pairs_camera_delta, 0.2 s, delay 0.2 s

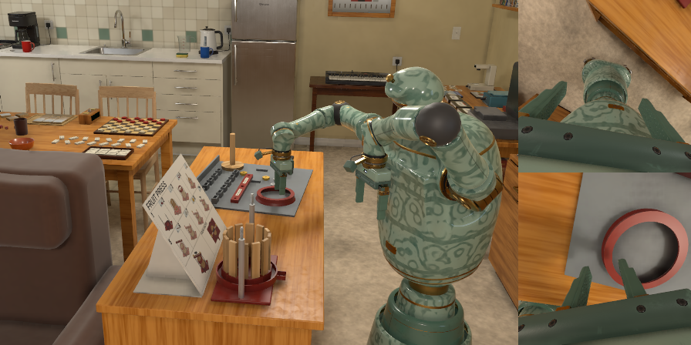R 76 61 2014, -3 94 34, -30 -34 89, 42. L 306 94 1504, -1 94 35, -31 -33 89, 110. Base. Camera 832, 2 -94 -35

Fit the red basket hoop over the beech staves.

R: position x=+3 y=+7 z=+12 rotation rx=+0.2 ry=+0.1 rz=-0.1 | L: position x=+0 y=+0 z=+0 | base forward=+0 left=+0 turn_left=+0.0
